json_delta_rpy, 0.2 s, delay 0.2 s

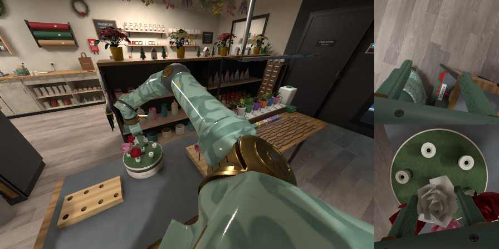R 523 -451 187, -5 -9 -99, -80 60 -1, 51. L 364 256 332, 18 30 -94, 85 -52 0, 71. Base. Head -66 32. Camera 81 -82 617, 35 -77 -54, -91 -41 0

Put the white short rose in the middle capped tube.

{"right": {"position": {"x": 0.0, "y": 0.0, "z": -5.2}, "grip": 0.46}}
